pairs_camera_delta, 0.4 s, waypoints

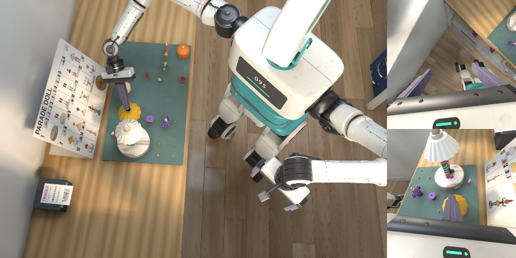R -288 -98 1462, 15 87 48, -97 3 24, 0. L 237 185 1036, -2 33 94, -69 -69 23, 128. Base. Camera 1436, 2 -33 -94

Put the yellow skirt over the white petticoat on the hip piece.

R: position x=-2 y=+7 z=+18 rotation rx=-0.2 ry=-0.1 rz=-0.1 | L: position x=+0 y=+0 z=+0 | base forward=+0 left=+0 turn_left=+0.0
